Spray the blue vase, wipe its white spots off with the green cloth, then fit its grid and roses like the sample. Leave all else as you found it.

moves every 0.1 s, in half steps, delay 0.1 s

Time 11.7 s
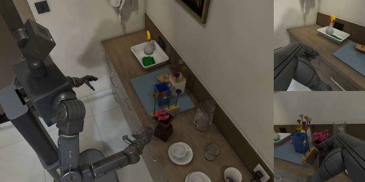C549 R496783423478563575590483540080t513490603i518589604m503590605r489590602l476588586e416758354 L419792523574566493491499400081t513510603i518411604m503411605r489410602l476412586e317756472

hold
L502500501
L509496500499500497500
L525490498496502494500
L544480493492504488500
L565470491488506482500e530524531
L583458486486508477500e541530542
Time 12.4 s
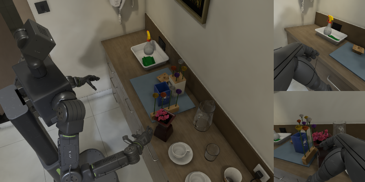C549 R496783423478563575590483540080t513490603i518589604m503590605r489590602l476588586e416758354 L424790522577563490490497401081t513510603i518411604m503411605r489410602l476412586e319757473

L600446480481510472500e553534554
L616432474480514470500e566536564
L626418465478518466500e577536573
L633404455476524465500e590532585
L635392445475530467500e599526593
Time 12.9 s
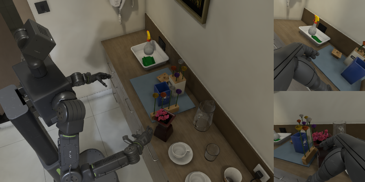C549 R496783423478563575590483540080t513490603i518589604m503590605r489590602l476588586e416758354 L446778517586545476480487403081t513510603i518411604m503411605r489410602l476412586e330764483

L633382434474534469500e610516604
L627374424476538474500e620502611
L616370413478542480500e625486620
L602372407482546486500e628468623
L584378401488548493500e629450626
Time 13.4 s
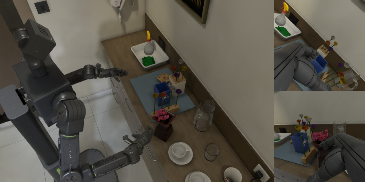C549 R496783423478563575590483540080t513490603i518589604m503590605r489590602l476588586e416758354 L472753501583523450454477414081t513510603i518411604m503410605r489410602l476412586e352767502

L566388402494548499500e629430626
L551400407499544506500e625410624
L536416417504540515500e618390621
L523432432512534523500e608370612
L511448450518526530500e594352604
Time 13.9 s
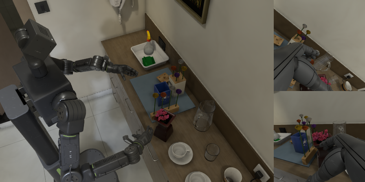C549 R496783423478563575590483540080t513490603i518589604m503590605r489590602l476588586e416758354 L484733482564523427432473432081t513510603i518411604m503410605r489410602l476412586e378754526

L504462471525518533500e582340592
L501478487534512532500e572332575
L504494495547512531500e570330554
L512510503562512527500e568328534
L518522514575512524500e570328511
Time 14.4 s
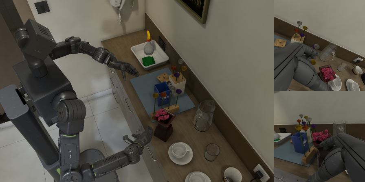C549 R496783423478563575590483540080t513490603i518589604m503590605r489590602l476588586e415758354 L486728476547551428430473434081t513510603i518411604m503410605r489410602l476412586e396724543

L522524536582510522500e561334496
L521518562584506521500e548336484
L519504587583500519500e535342476
L517488607581494515500e522348468
L514472619576488511500e511358464
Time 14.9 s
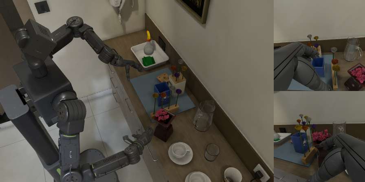C549 R496783423478563575590483540080t513490603i518589604m503590605r489590602l476588586e415758354 L490734487534587466428501431081t513510603i518411604m503410605r489410602l476412586e407691543

L509458624570486509500e502372461
L504446622564482508500e495386461
L501438614556482507500e491400461
L496436601549482504500e490416463
L493438586539484502500e489434469
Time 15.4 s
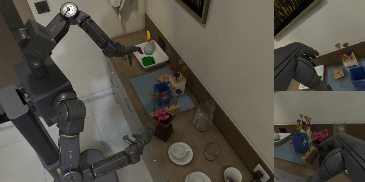C549 R496783423478563575590483540080t513490603i518589604m503590605r489590602l476588586e415758354 L492726513530595511435529430081t513510603i518411604m503410605r489410602l476412586e407666536

L492448569530486500500e490448474
L493458551523490501500e494462480
L495474533e497478486
L495486515508496501500
hold
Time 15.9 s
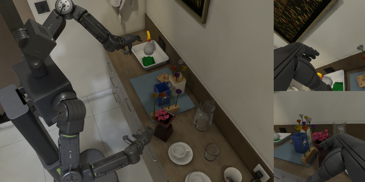C549 R496783423478563575590483540080t513490603i518589604m503590605r489590602l476588586e415758354 L491717525528591531440542432081t513510603i518411604m503410605r489410602l476412586e405655531

hold
L496498500
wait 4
L496498500
L494498499
hold
hold
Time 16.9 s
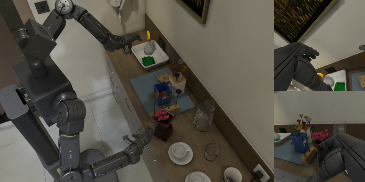C549 R496783423478563575590483540080t513490603i518589604m503590605r489590602l476588586e415758354 L491716526527591532440542432081t513510603i518411604m503410605r489410602l476412586e405654531

hold
hold
B501503496
B504510485
B509521469
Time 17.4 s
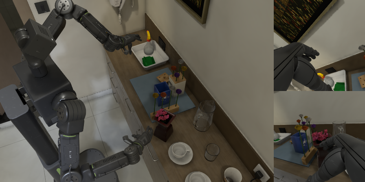C549 R496783422479562575590483539080t513490603i518589604m503590605r489590602l476588586e415758354 L492716525528591532439542432081t513510603i518411604m503410605r489410602l476412586e405654531

B513531455
B517539443
B520544434
B522548428
B522549427
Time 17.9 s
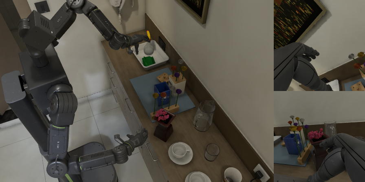C549 R488783421494563578596483521080t513490603i518589604m503590605r489590602l476588586e398758367 L504716523533591526428542445081t513510603i518411604m503410605r489410602l476412586e418654543

B522548428
R498498499 L498498499 B520544433
B517538442
B513531454
B509522468
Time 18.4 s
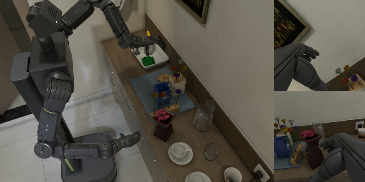C549 R480783420513563577599483497080t513490603i518589604m503590605r489590602l476588586e379758390 L519716515538591517417542464081t513510603i518411604m503410605r489410602l476412586e442654555

B505511483
hold
hold
hold
hold
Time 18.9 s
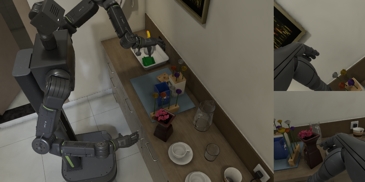C549 R478783419516562576598483493080t513490603i518589604m503590605r489590602l476588586e375758397 L522716512539591515415542468081t513510603i518411604m503410605r489410602l476412586e448654557

hold
hold
hold
hold
hold
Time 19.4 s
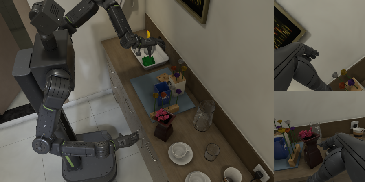C549 R478783420516563576598483493080t513490603i518589604m503590605r489590602l476588586e375758397 L522716513539591515415542468081t513510603i518411604m503410605r489410602l476412586e448654557

R497502501 L497502501
R497512501e502514501 L497512503e500516500
R499528502e503530499 L498528504e500530500
R499544502e502546501 L497546503e500546500
R499558502e502554501 L497560501e503558499
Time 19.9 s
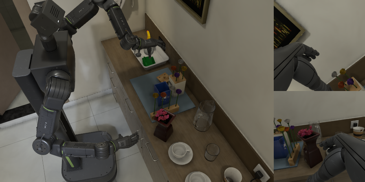C549 R478786419516563576598483493080t513490603i518589604m503590605r489590602l476588586e375759397 L522719513539591515415542468081t513510603i518411604m503410605r489410602l476412586e448656557

R497566501e501558503 L497566501e504562500
R497562501e501558503 L497562501e504562500
R497558501e502556501 L497556501e502558501
R497554501e502556501 L497554501e500556500
R497554501e501556498 L497552501e500556500
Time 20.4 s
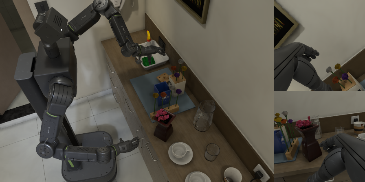C549 R478798419516563576598483493080t513490603i518589604m503590605r489590602l476588586e375771397 L522732513539591515415542468081t513510603i518411604m503410605r489410602l476412586e449668557

R497552501e501556498 L497552501e500556500
R497554501e501556498 L497552501e500556500
R497554501e500556500 L497554503e500556500
R497554501e502556501 L497554503e500556500
R497554501e502556501 L497554503e500556500
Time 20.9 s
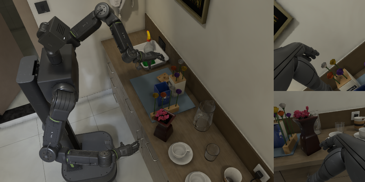C549 R478810419516563576598483493080t513490603i518589604m503590605r489590602l476588586e375782397 L522743513539591515415542468081t513510603i518411604m503410605r489410602l476412586e449679557

R499548502e501554498 L497548501e498552499
R499536502e500550496 L497536501e496546500
L497520501
R497508501
hold
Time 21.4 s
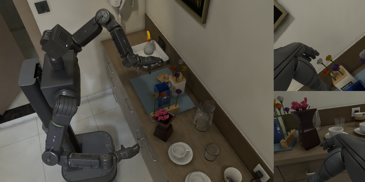C549 R478818419516563576598484493080t513490603i518589604m503590605r489590602l476588586e375792397 L522751512539591515415542468081t513510603i518411604m503410605r489410602l476412586e448689557

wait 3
Lt500501500i500499500
Lt500506498i500493497m500496498r500498499
Lt499513493i500486492m500490494r500493496l500496497
Lt500518488i500481487m500484490r500489493l499492495
Lt499515489i500484488m500484489r500482488l498486488
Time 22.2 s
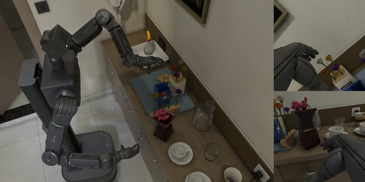C549 R478818419516563576598483493080t513490603i518589604m503590605r489590602l476588586e375793397 L522751513539591515415542468081t512516601i518406602m503407603r489408601l476412585e448689558

Lt499509492m500489492r500486490l498485486
Lm500493494r500491493
Lt499502498r500496496
Ll499498497
R501486494494500498500 L503514503498500504500t502495504i500507505m500505504r500505504l501504505
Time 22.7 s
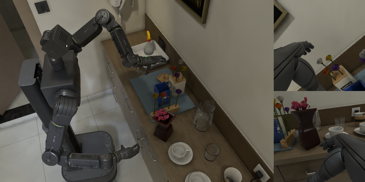C549 R478818419516563576598483493080t513490603i518589604m503590605r489590602l476588586e375793397 L522751513539591515415542468081t511531590i518390590m503390591r489390589l475396571e448689558

R506462481484500491500 L511538509495500511500t502491507m500507506r500505504
R511436465472500484500 L520566513491502520500i500507505m500505504l502505505
R516418453463502480500 L529588519489502526500t500499501i500505504m500505504r500505504l501503503e525550507
R519406447460502476500 L532602521488502532500t500501499i500504503m500504503e529560504
R519402445457502475500 L533610523487502534500t500501499r500504503e530566500
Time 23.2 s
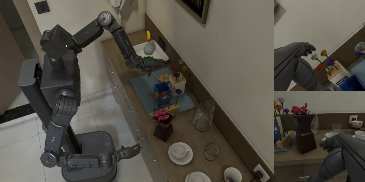C549 R480810414520570568597476495080t513490603i518589604m503590605r489590602l476588586e375790393 L525759514531594512411533467081t513523596i518397596m503395596r489395592l476401577e451694559

R519400445457500475500 L534612521487504534500t500498501e529570499
R519400445457500475500 L534612521486504531500t500497502e528574495
R519400445457502475500 L532602521487504529500t500499500i500501500m500501500
R519400445457502475500 L525586517490502524500t500495503i500504502m500503501
R519400445457502475500 L518560514493502517500t500500501i500501500m500501500
